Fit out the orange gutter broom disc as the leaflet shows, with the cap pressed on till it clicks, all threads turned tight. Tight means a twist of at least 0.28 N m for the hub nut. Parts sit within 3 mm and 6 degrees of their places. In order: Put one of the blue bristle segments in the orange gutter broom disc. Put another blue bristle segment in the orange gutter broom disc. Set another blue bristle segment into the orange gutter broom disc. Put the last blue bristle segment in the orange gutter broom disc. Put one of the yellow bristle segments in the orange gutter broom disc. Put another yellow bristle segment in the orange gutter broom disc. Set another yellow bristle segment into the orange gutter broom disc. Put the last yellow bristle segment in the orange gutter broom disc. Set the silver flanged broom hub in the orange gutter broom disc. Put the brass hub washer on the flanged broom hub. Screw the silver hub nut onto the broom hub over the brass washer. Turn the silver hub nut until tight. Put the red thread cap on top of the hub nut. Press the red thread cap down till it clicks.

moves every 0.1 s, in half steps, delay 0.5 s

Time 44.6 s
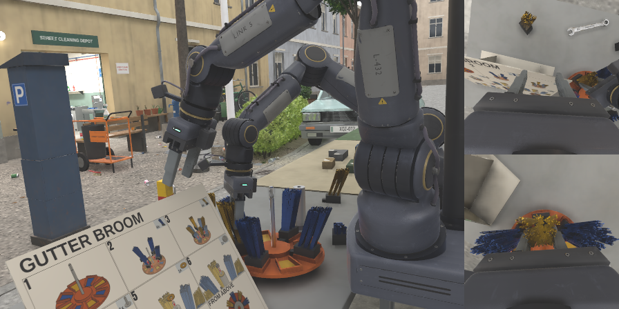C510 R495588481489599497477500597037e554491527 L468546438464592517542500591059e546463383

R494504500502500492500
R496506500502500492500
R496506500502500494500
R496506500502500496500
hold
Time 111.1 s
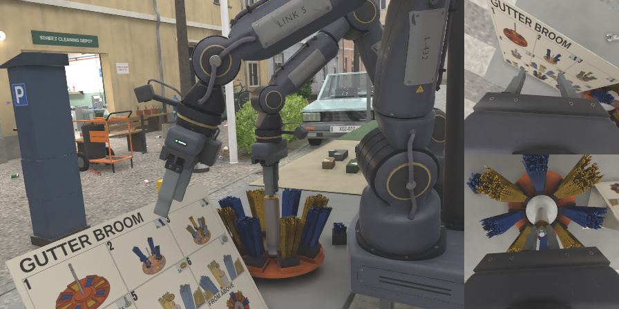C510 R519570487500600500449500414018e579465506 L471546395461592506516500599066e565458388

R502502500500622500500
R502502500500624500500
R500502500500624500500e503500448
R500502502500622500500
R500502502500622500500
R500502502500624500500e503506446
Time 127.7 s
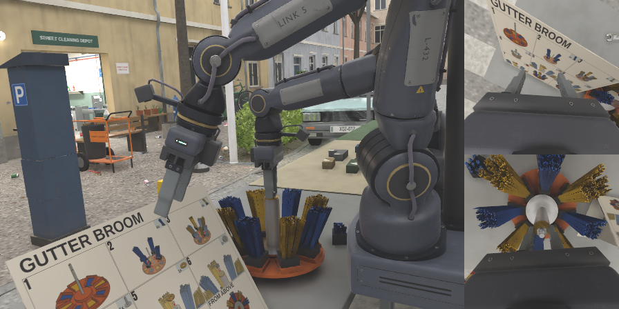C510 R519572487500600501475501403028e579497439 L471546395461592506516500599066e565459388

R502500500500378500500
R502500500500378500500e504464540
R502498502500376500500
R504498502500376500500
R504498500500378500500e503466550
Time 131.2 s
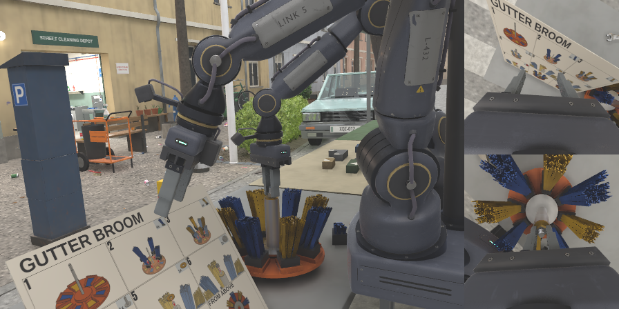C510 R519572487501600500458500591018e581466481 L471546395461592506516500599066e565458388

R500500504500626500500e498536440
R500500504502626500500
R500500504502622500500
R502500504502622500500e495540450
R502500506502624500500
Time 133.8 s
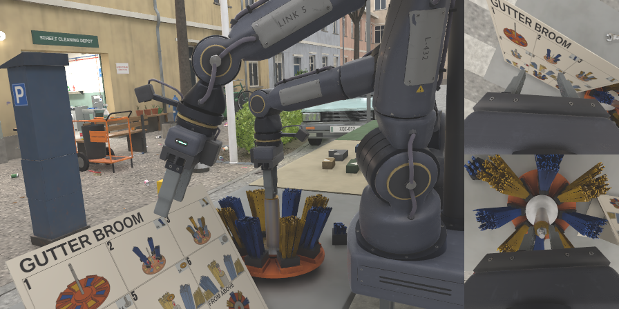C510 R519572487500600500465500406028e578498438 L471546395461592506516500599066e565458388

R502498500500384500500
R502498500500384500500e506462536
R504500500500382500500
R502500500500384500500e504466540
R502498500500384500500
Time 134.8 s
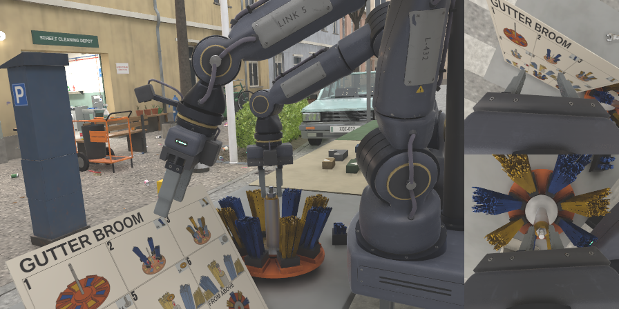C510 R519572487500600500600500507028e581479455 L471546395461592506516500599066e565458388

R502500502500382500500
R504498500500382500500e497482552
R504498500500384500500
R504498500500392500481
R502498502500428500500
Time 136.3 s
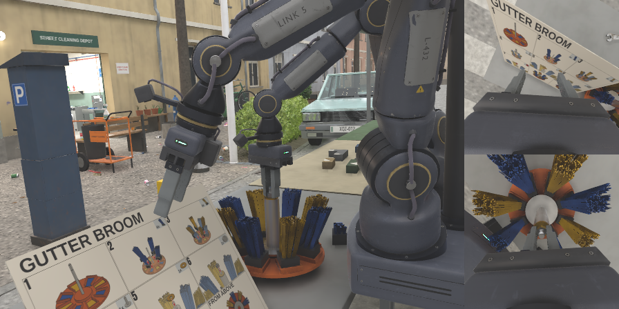C510 R519572487500600500436500577018e581465483 L471546395461592506516500599066e565458388

R502498502500614500500
R502498502502612500500e499526444
R502498502502616500500
R502500502502614500500e499534444
R502500502502612500500
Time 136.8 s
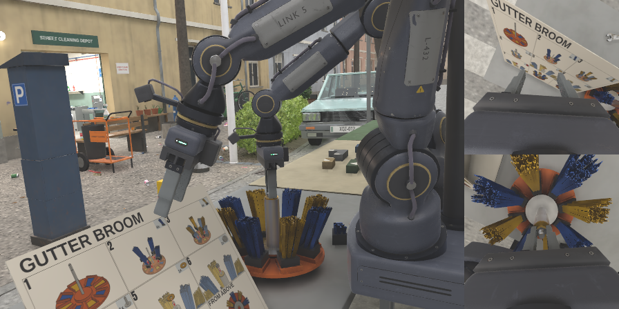C510 R519572487500600500499500600018e581468474 L471546395461592506516500599066e565458388

R502500502500612500500e497538450
R502500502500612500500
R502500502502612500500
R502500502502610500500e495540458
R502498502502594500500
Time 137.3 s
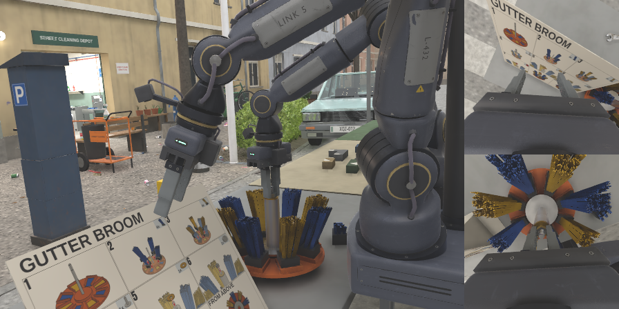C510 R519572487500600500584500554018e581474461 L471546395461592506516500599066e565458388

R502498502502576500500
R502498502500558500500e497524478
R502498502500546500500
R502498502500536500500
R502498502502526500500
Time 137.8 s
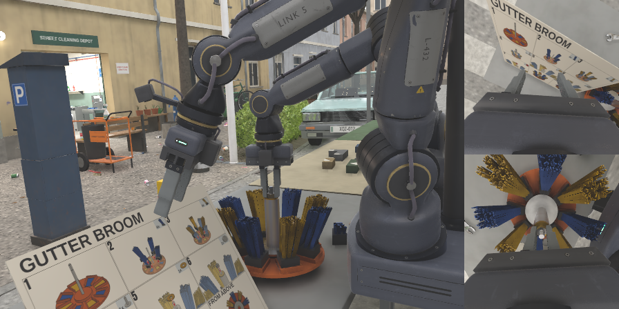C510 R519572487500600500592500460018e580483450 L471546395461592506516500599066e565459388

R502498502502520500500
R502498502500516500500
hold
hold
hold
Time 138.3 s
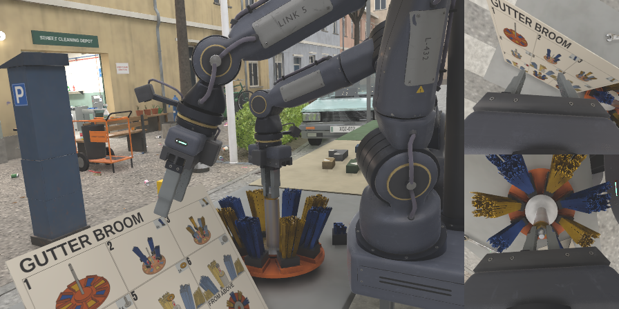C510 R519572487500600500561500420018e580489445 L471546395461592506516500599066e565458388

R502498502500504502513
hold
R502498502500502500500
hold
hold
hold
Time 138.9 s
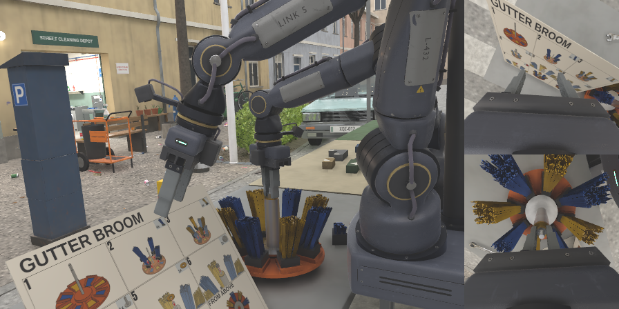C510 R519572487500600500553500415019e579490444 L471546395461592506516500599066e565458388

hold
hold
R504474500
R504450508500502502500
R505444544502510504500
R509458583504522508503e491482523
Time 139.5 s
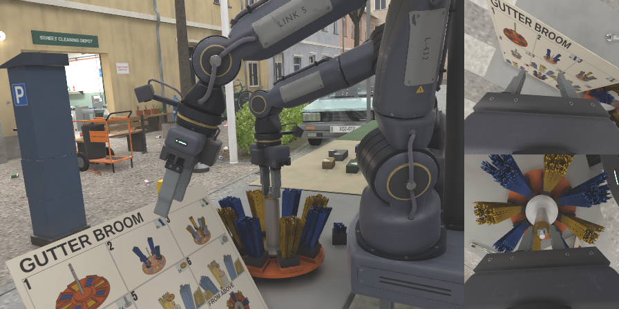C510 R519572487500600500552500414032e579490444 L471546395461592506516500599066e565458388

R515478607503540516500e485490521
R521492612503554524500e487494517
R535496612502564526500
R544496607500566526505
R554498605496568526500
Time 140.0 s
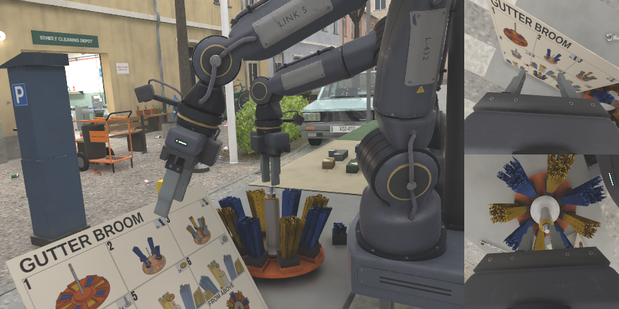C510 R519565490499600501549501413032e581486446 L471546395461592506516500599066e565458388

R560498602492566526500e484482535
R568498596491566523500e481482541
R575498591487566519500e481478549
R583498581483564517500e482478557
R592498576481564513503e484478561
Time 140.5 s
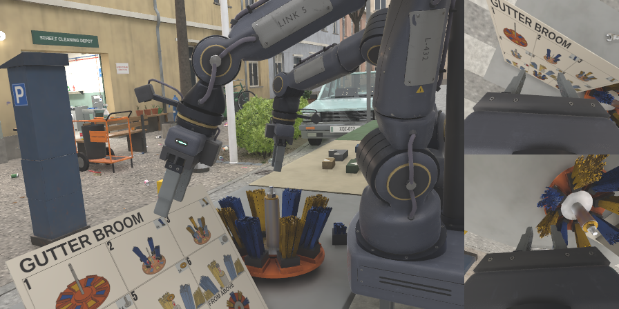C510 R525562518482598507503507400037e578483452 L471546395461592506516500599066e565458388

R600500566479564509500e482480563
R608504561478566505500
R609514551476566501500
R607528545476566497500
R604548534476566493500
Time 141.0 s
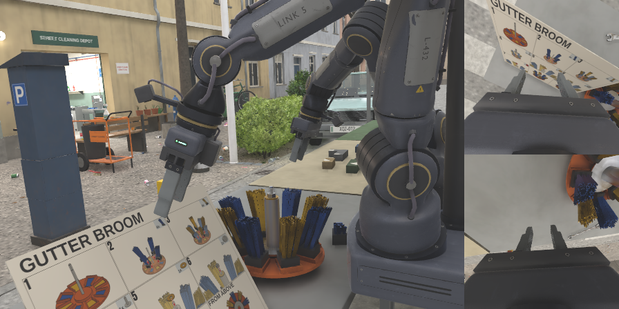C510 R543561542468594512446492416037e574477464 L471546395461592506516500599066e565458388

R593566522479566489500
R585584511479566485500
R576594503479566483500
R570598498481566481500
R566598498485564479500e445578587
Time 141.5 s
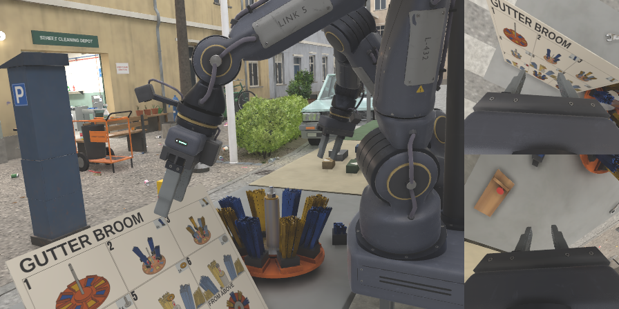C510 R570564557471595511410477464040e568473484 L471546395461592506516500599066e565458388

R554598497489552481500e453582583
R538592498493536486500e466574572
R520570497496518492500e479554551
R508544498
R502518500
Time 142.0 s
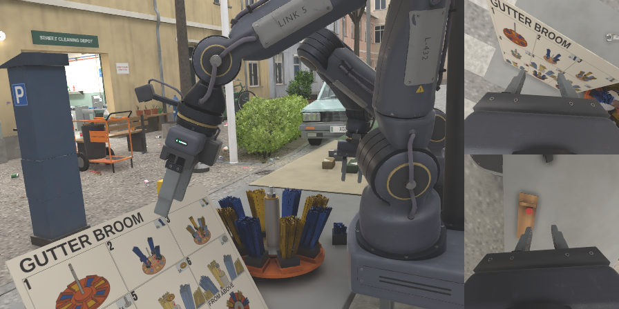C510 R592588560491600504405490530040e557483508 L471546395461592506516500599066e565458388

R502506500500500500500
hold
hold
hold
hold
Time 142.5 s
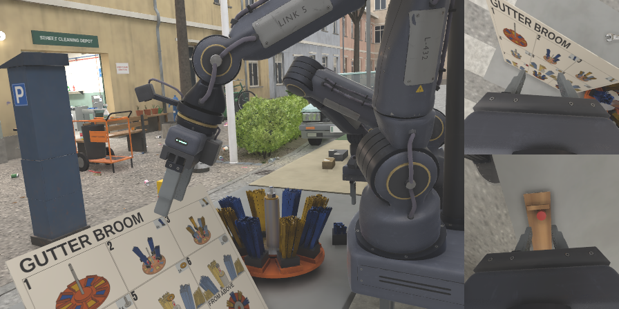C510 R599606559500600500414500551040e549499524 L471546395461592506516500599066e565458388

R500498500
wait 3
R500500498500478500500
R498500496500452500500
R498500496500428500500e502496496
R500498496500412502497
R500498496500404502500e502494498
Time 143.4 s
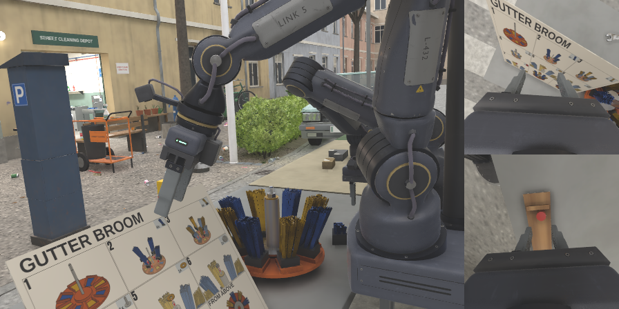C510 R599607559500600500414500551040e548499525 L471546395461592506516500599066e565458388

R500500496500400500500
R500500496500398500500e502496498
R500500496500400500500
R500500498500400500500e504492500
R500500498500398500500
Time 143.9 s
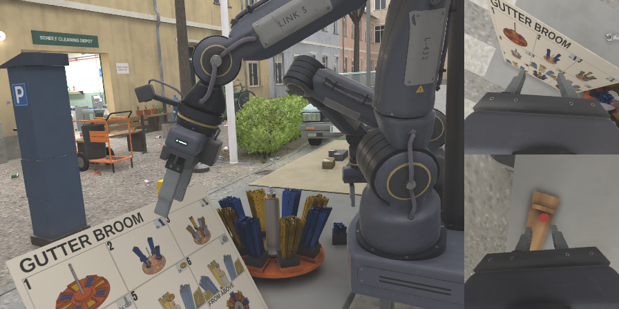C510 R598607559500600500401500516040e549498524 L471546395461592506516500599066e565458388

R500498498500396500500e504492498
R500498496500398500497
R500500496500400500500e504494500
R498500496500400502500
R500500496500404500500e506494500
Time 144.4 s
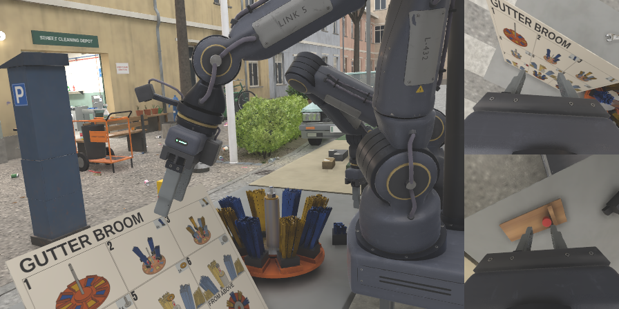C510 R598607558500600500431500427037e550496524 L471546395461592506516500599066e565458388

R500500498500406500500
R500498498500418500500e504496498
R500498498500430500500
R500500498500444500500
R500500498500454500500
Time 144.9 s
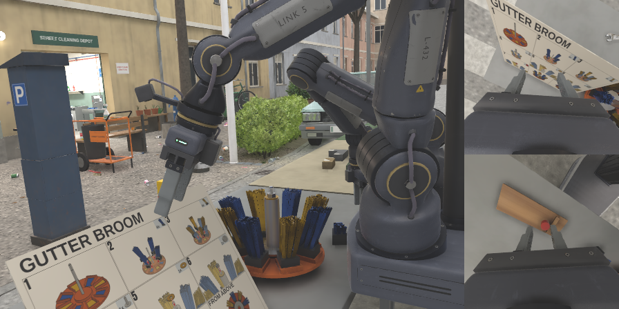C510 R597607557500600500515500401036e552494524 L471546395461592506516500599066e565458388

R500500498500464500500
R500500498500474500500
R500498498500484500500
hold
hold
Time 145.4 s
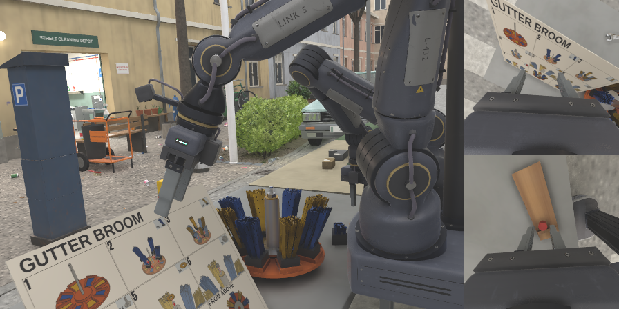C510 R597607556500600500574500433034e553492524 L471546395461592506516500599066e565459388

R502500500
hold
hold
R502516500e491518511
R504534500e486532525
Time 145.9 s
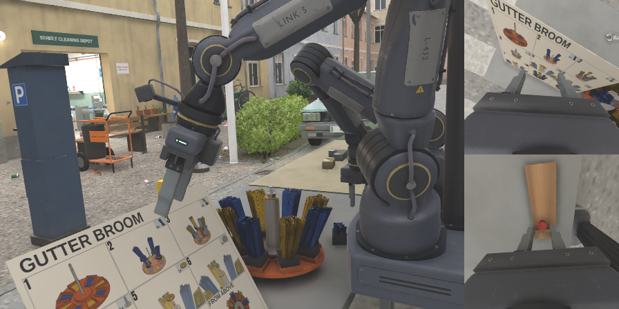C510 R596606556500600500586500449034e554491524 L471546395461592506516500599066e565459388

R504542500e486538531
R502538498500500502495e490534529
R502528498
R502520498
hold
R502502500
hold
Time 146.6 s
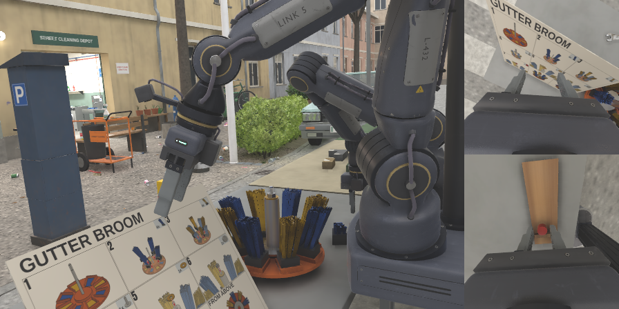C510 R596613556500600500586500449034e552496528 L471546395461592506516500599066e565459388

R502500500500500500480
hold
hold
hold
hold
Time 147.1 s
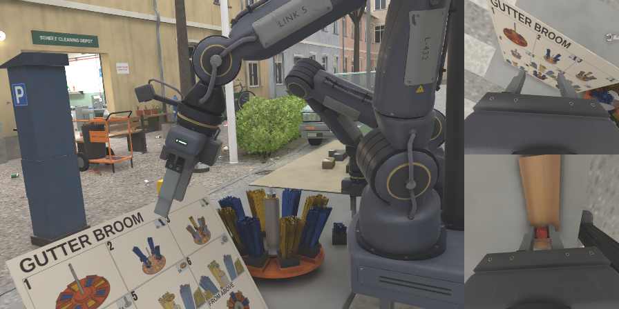C510 R596617556500600500586501449029e551500531 L471546395461592506516500599066e565458388

hold
R502474500
R500444500500498500500
R493410492500486500500e525422423
R483394481500470500500e525420387
R464402464500450500500
R447420449500434498500
R436438440500424498500
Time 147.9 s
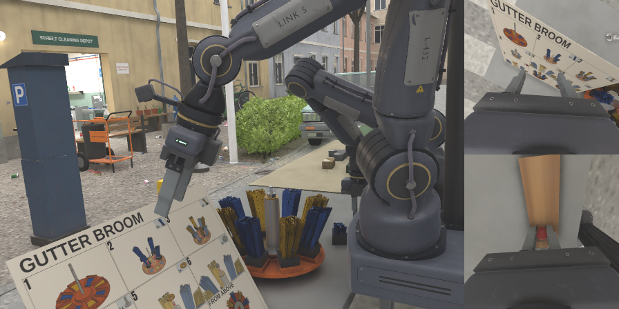C510 R596615556500600500586500449021e551498531 L471546395461592506516500599066e565458388

R430448436500420500500e547474359
R426452431498420500500e554482369
R426454431498422500500e563486384
R426454431500420500500e572486402
R428454433500420502500e573488420
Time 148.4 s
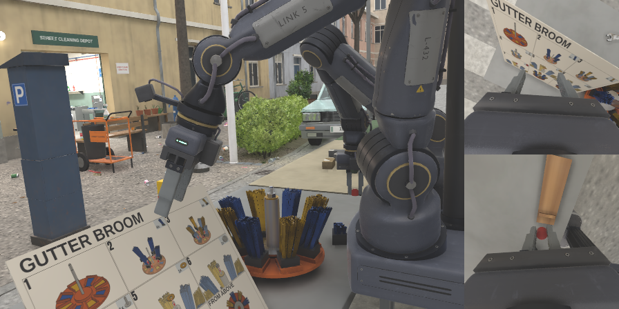C510 R589592550500600501598501480021e559480502 L471546395461592506516500599066e565458388

R428454433498422500500
R428454433498422500500
R426452433500422500500
R428454435500424502500e549488483
R428454433498422502500e537490492
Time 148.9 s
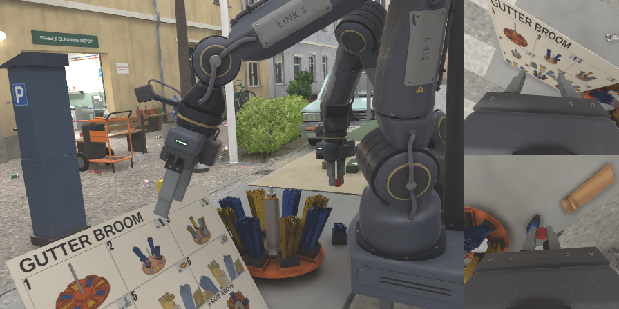C510 R570579532500600501587499549021e574475469 L471546395461592506516500599066e565458388

R426452431498420500500
R428454433500422500500
R424454433500422500500e509488513
R424454431498430502500e495496510
R422456431498442502500e484502505
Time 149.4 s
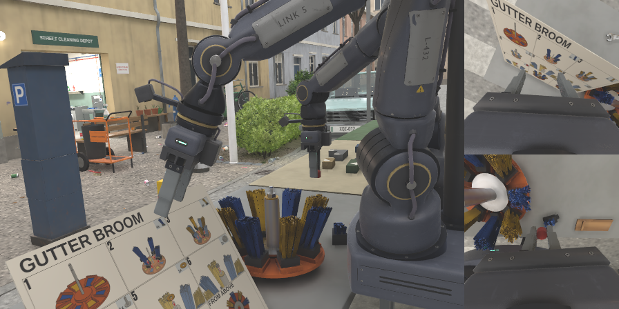C510 R551567515500600501535499593021e590472458 L471546395461592506516500599066e565458388

R430468438500462500500e476510499
R445486453500484500500e470516492
R466504472
R485516489
R496514498
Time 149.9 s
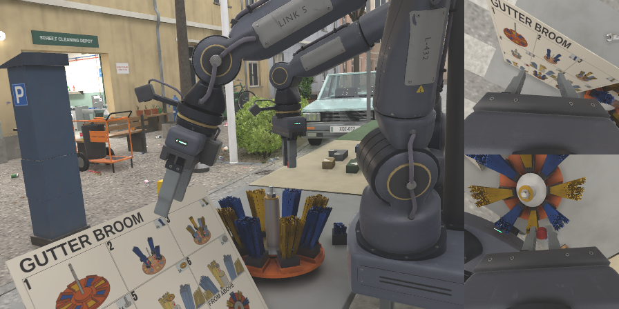C510 R533556499500600501473499596021e594469460 L471546395461592506516500599066e565458388

R500508500
hold
hold
hold
hold
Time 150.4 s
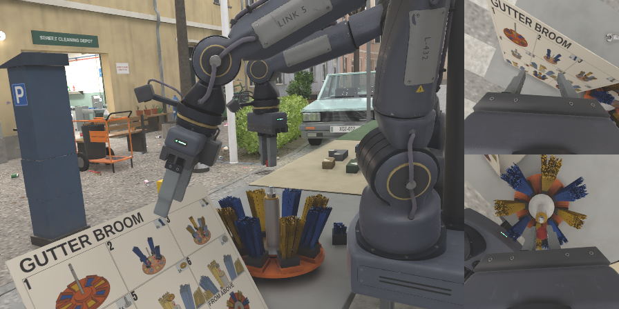C510 R518553487500600500451500587021e588472458 L471546395461592506516500599066e565458388

hold
R504498502
hold
hold
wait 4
R504520502
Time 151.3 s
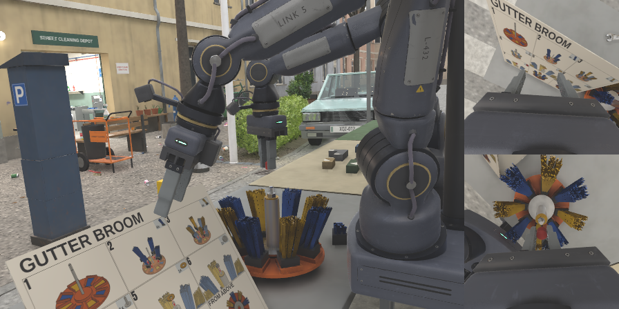C510 R518554487500600500452500587021e587472458 L471546395461592506516500599066e565458388

R504540500
R502548500
R502542500e485514491
R504532500e489514491
R504522500e492510494
R502516500
R502516502
R502510502
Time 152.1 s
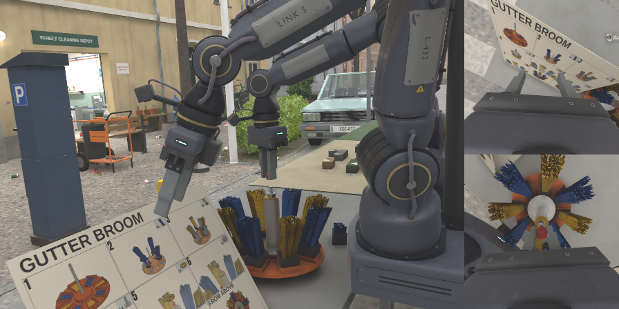C510 R518561487500600500452500588021e585474458 L471546395461592506516500599066e565458388

hold
hold
R502502502
R502506502
R502508502
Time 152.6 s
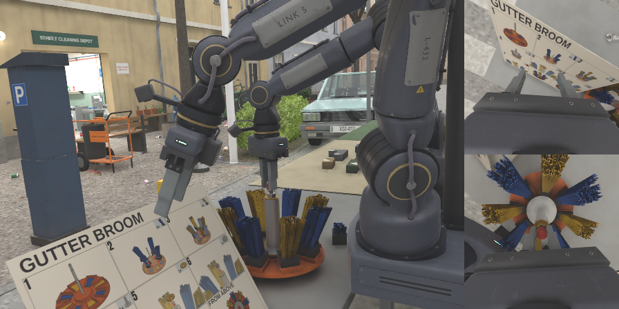C510 R518567487500600500452500587021e583476457 L471546395461592506516500599066e565458388

R502512502
R502514502
R502516502
R502518502
hold
R504510502
R504504502
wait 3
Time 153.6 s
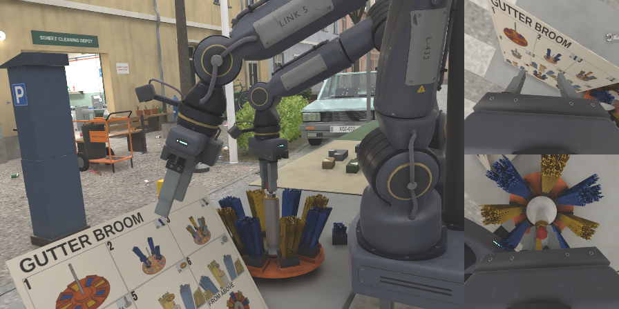C510 R518568486500600500452500587021e582476457 L471546395461592506516500599066e565458388

hold
R502500502
hold
hold
hold
hold
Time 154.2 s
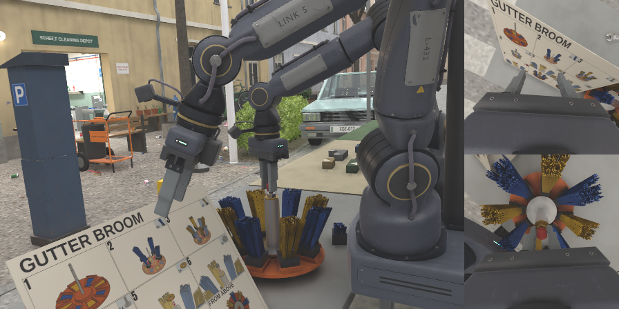C510 R518568486500600500452500588021e582476457 L471546395461592506516500599066e565458388

hold
hold
hold
R502498500500500500513
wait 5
R504496502
R510482505
R512470507
R510468505
